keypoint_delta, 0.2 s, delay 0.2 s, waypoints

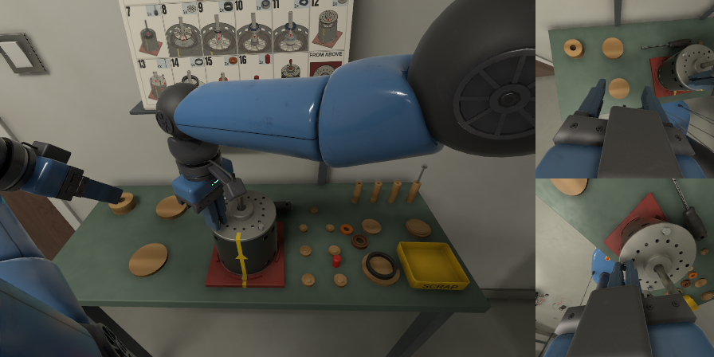R -118 364 323, 1 100 0, 57 -1 82, 9. L -322 289 333, 20 82 54, 94 0 -34, 66. Base. Camera 1314, -3 64 77, 100 5 0

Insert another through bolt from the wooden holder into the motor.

R500506500505501507495501493 L500500500500500500500500500 B500500500
